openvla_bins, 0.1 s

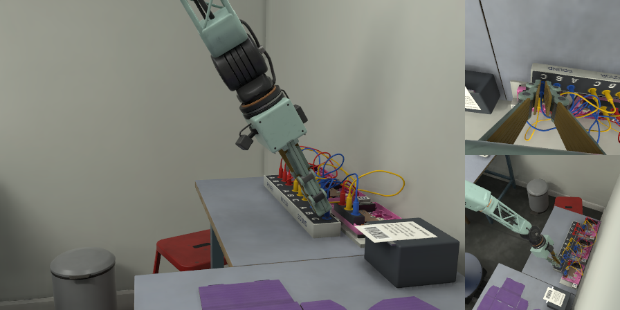R 182 100 1026, 50 82 28, -19 -21 96, 10. Base. Camera 385, 0 -98 -21

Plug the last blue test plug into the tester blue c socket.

128 130 128 128 128 128 0 128 128 128
